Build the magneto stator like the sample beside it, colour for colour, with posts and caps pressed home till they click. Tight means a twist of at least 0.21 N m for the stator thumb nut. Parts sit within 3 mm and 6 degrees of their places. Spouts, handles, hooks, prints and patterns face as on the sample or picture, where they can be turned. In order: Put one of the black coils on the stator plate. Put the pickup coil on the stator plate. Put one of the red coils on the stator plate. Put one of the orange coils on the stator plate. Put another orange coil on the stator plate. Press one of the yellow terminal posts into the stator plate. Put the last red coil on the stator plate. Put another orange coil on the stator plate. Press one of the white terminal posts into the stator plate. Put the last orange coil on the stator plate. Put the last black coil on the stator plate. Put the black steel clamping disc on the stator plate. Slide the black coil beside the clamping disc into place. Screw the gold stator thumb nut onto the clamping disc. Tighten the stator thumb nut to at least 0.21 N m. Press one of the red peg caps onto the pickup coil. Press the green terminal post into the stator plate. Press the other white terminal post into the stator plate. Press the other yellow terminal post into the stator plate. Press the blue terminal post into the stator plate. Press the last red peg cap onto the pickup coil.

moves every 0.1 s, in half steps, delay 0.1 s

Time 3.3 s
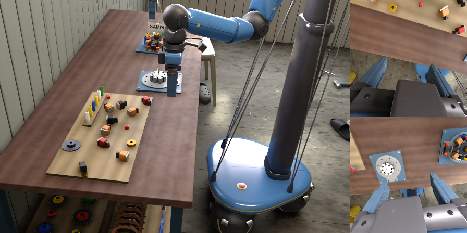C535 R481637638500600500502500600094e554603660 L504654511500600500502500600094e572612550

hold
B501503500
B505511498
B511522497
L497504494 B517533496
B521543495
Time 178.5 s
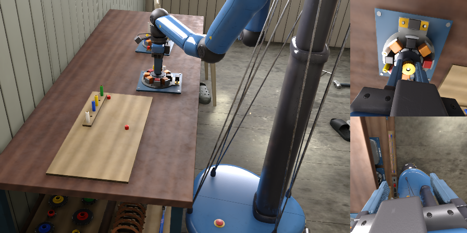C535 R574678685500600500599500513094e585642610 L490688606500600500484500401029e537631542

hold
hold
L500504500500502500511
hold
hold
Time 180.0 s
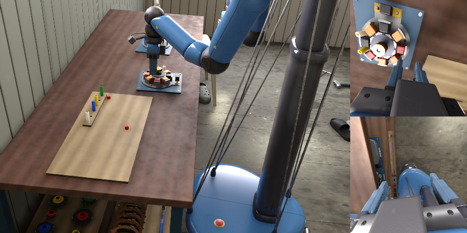C535 R574678685500600500599500513094e585642610 L484680581500600501507501400028e541637527

L469512371498460500500
L469514371498460500500
L469516371498460500500
L467518371498460500500
L467522371498460500500
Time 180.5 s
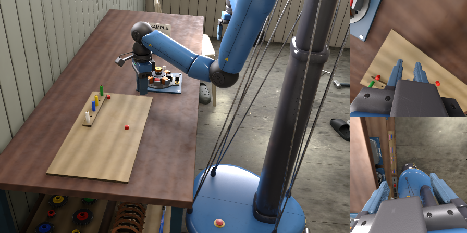C535 R574678685500600500599500513094e585642610 L475684546501600501543501410028e547641514

L469524373498460500500
L473524385498464500500
L475522402498470500500
L483516432498478500500
L489510459498486502500
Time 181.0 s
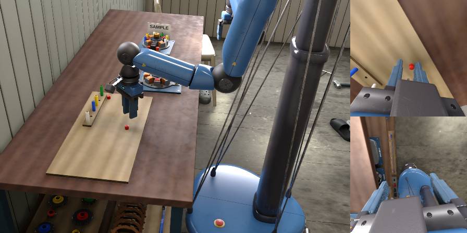C535 R574678685500600500599500513094e585642610 L468690518501600501568500427028e547641508

L493506481
L499502494
hold
hold
L500508500
L500520500
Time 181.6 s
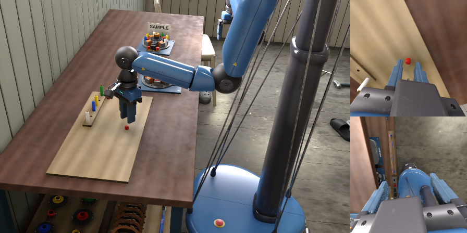C535 R574678685500600500599500513094e585642610 L468690516500600500570500429028e547641508

L500532500
L500538500
L500530500
L500518500
hold
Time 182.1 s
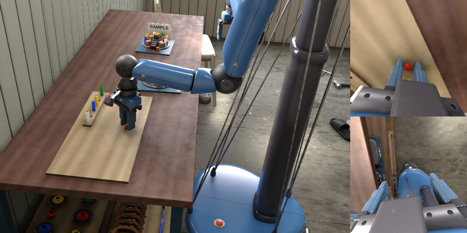C535 R574678685500600500599500513094e585642610 L468699516500600500570500429028e547641508

hold
L500500500500500500472
hold
hold
hold
hold
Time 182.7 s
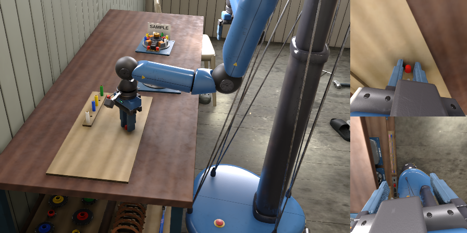C535 R574678685500600500599500513094e585642610 L467699516500600500570500429013e547641508

hold
hold
hold
L502486500
L503470504
L511460523500494500500
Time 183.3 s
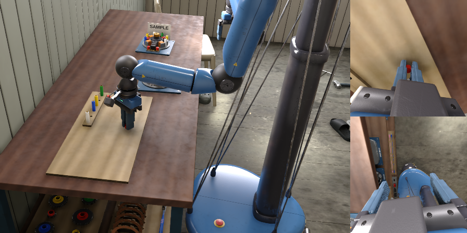C535 R574678685500600500599500513094e585642610 L468696516500600500570500429013e548641508

L523456549500488500500
L535460580500482500500
L546470605502478500500
L552476616502474498500
L554478618502474498500
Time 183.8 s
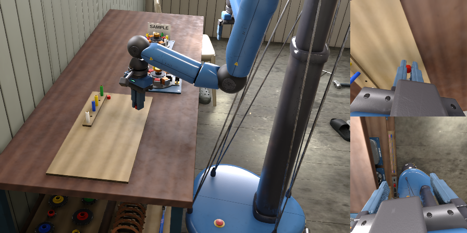C535 R574678685500600500599500513094e585642610 L478686539500600500582500442013e552642511

L552478618502474500500
L552480618502472500500
L552482620502472498500
L554486620502474498500
L554488622502474500500
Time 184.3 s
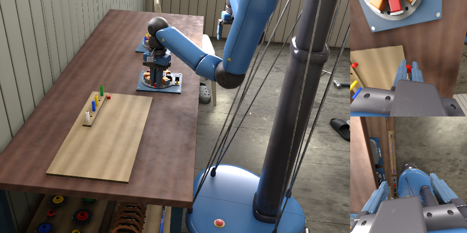C535 R574678685500600500599500513094e585642610 L493681571500600500593500464013e550641518

L552488622502472500500
L552492622502472500500
L552496618502474500500
L546500607502476498500
L538504592502480498500
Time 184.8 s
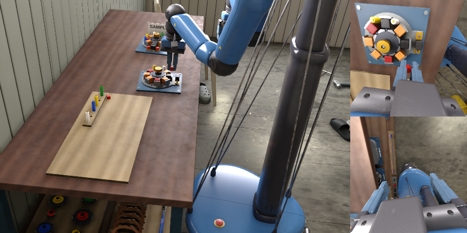C535 R574678685500600500599500513094e585642610 L507680603500600500599500489013e546636535

L527504565502486500500
L517504538500492500500
L508502517500496500500
hold
hold
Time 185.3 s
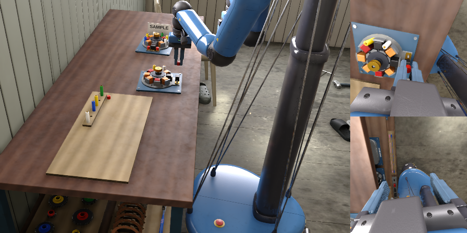C535 R574678685500600500599500513094e585642610 L511681613500600500600500496013e546634541

hold
hold
L500512500
L500528500
L498544500
L498554498
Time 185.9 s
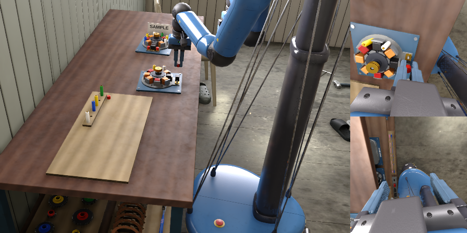C535 R574678685500600500599500513094e585642610 L511685613500600500600500496013e546634541

L500546498
L500532500
L500520500
L500512500
L500508500
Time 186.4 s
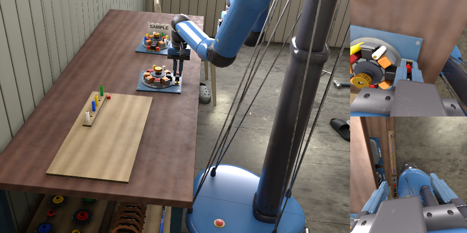C535 R574678685500600500599500513094e585642610 L511694613500600500600500496013e546634541

hold
hold
hold
L500506500
L500512500
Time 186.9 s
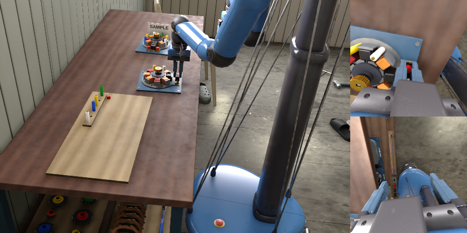C535 R574678685500600500599500513094e585642610 L511695613500600500600500496013e546634541

L498516500
L498520500
L498522500
hold
hold
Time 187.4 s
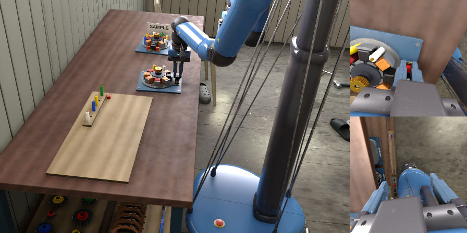C535 R575678685500600500599500513094e585642609 L511696613499600500600501496013e546634541

hold
L500514498
L500508498
L500502500
L498496500
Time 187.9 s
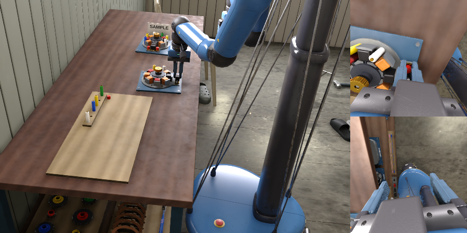C535 R574678685500600500599500513094e585642610 L511696613499600500600501496013e546634541

L498494500
hold
hold
hold
hold
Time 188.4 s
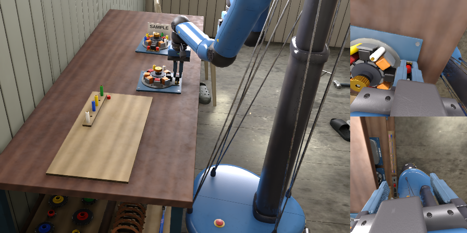C535 R574678685500600500599500513094e585642610 L511696613500600500600500496013e546634541

L498502500
L498504500500500500510
L498504500500500500508
hold
hold
hold
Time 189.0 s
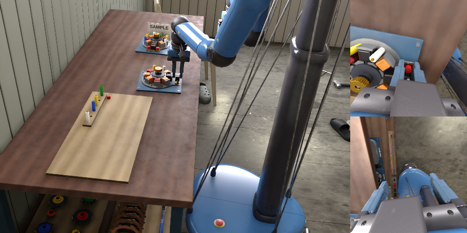C535 R574678685500600500599500513094e585642610 L511696613500600500600500496023e546634541

hold
L502498500
L502490498
L502482498
L500480500
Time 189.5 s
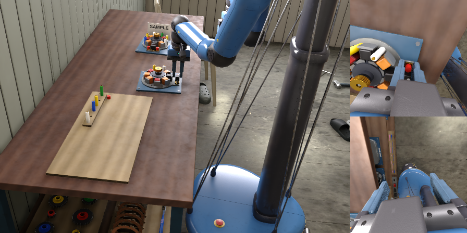C535 R574678685500600500599500513094e585642610 L511694613500600500600500496021e546634541

L500482500
L500488500
hold
hold
L500500500500500500479
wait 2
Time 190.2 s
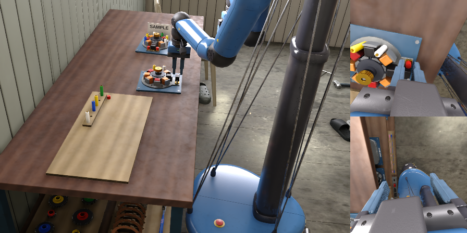C535 R574678685500600500599500513094e585642610 L511692613500600500600500496021e546634541

hold
hold
hold
hold
L500504500
L500508500
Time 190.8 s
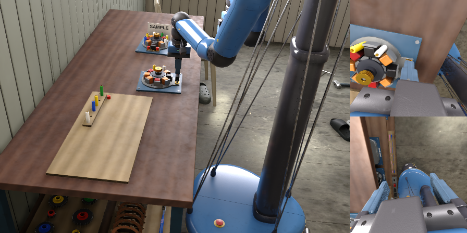C535 R574678685500600500599500513094e585642610 L511692613500600500600500496000e546634541

L500508500
L500506500
hold
hold
L500510498
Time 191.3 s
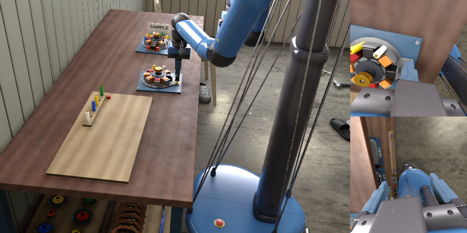C535 R574678685500600500599500513094e585642610 L511693613500600500600500496000e546634541

L500518498
L500524498
L500530498
L500532498
hold
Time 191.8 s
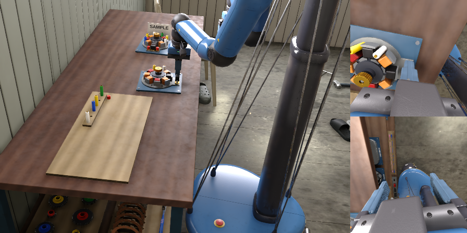C535 R575678685500600500599500513094e585642609 L511693613499600500600501496000e546634541

hold
L500522498
L500514498
L500506498
L500496498
L500482500
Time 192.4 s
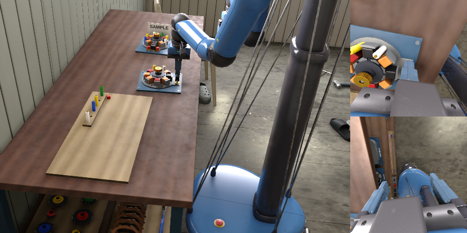C535 R574678685500600500599500513094e585643610 L511693613500600499600500496000e546634541

L500466500502500500526
L497448496
L487438490
L454450474
L421472454
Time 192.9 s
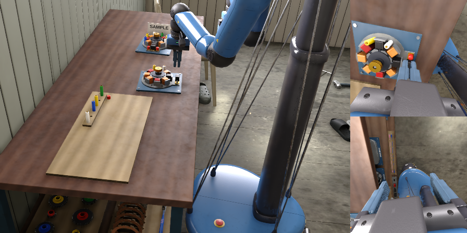C535 R574678685500600500599500513094e585642610 L506680610500600501600500496020e544634540

L397488439500498500500
L386494432
L384498429
L384502429498498502500
L386506428
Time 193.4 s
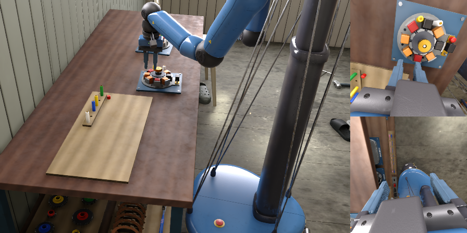C535 R574678685500600500599500513094e585642610 L476679591500600501600500498026e533632536

L384508429
L384510431
L386512430500498500500
L397514437
L412514447
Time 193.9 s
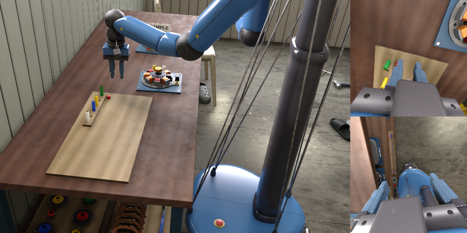C535 R574678685500600500599500513094e585642610 L445682573501600501600499499026e515624533

L439510464
L463506479
L485502492
L496500499
hold
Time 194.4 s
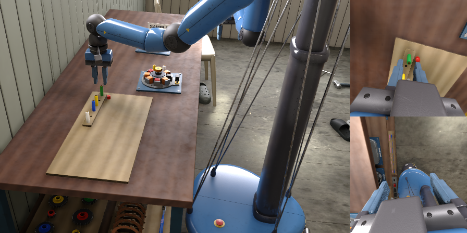C535 R574678685500600500599500513094e585642610 L435683567500600501600500499026e508619533

hold
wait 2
L502514500
L504528499
L502530500
L500526500
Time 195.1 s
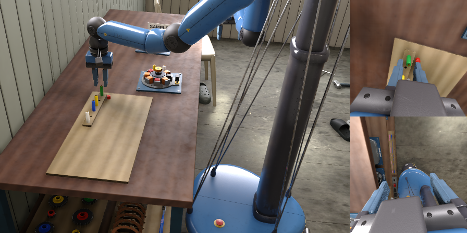C535 R574678685500600500599500513094e585642610 L436687567500600500600500499026e508619533

L500514500
hold
hold
L502500500500500500474
hold
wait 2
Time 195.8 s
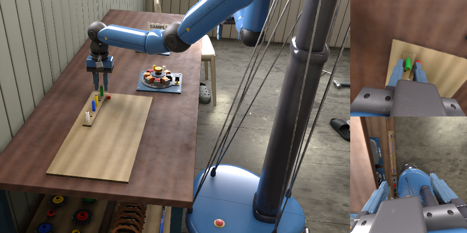C535 R574678685500600500599500513094e585642610 L436690567500600500600500499026e508619533

hold
hold
hold
hold
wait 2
L500486500
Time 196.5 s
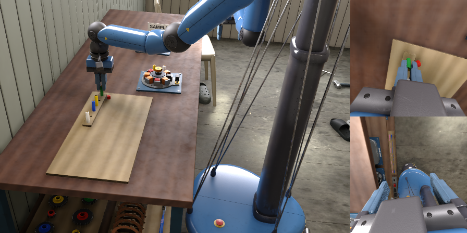C535 R574678685500600500599500513094e585642610 L436690567500600500600500499011e508619533

L503472504
L517458520
L535450540
L557452563
L573460581
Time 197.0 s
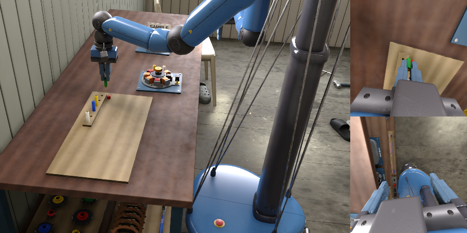C535 R574678685500600500599500513094e585642610 L443679575500600500600500499011e513622535

L580466590
L585470594
L585476596
L583482592
L573492583
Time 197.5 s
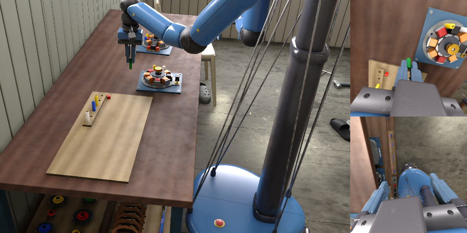C535 R574678685500600500599500513094e585642610 L466672601500600500600500499011e523624545

L562500571
L543502549
L526502529
L512502513
hold
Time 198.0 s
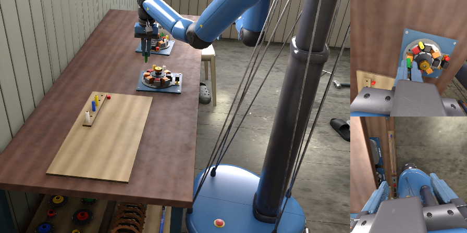C535 R574678685500600500599500513094e585642610 L477672613500600500600500499011e527623551

L500500498
hold
hold
hold
L500514500
L500532500
